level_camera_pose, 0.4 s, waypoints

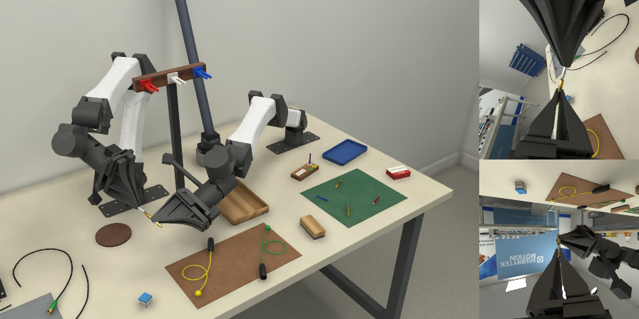R -246 652 894, 79 38 -49, 46 17 87, 4. L -196 673 870, -69 33 -64, -9 84 53, 6. Camera 824, -1 51 86, 100 1 0
R439663473579538451546517587004 L451668468431533436491584553006

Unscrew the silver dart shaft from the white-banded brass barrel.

R438664474579538452509570571000 L453668467431532436490584553000
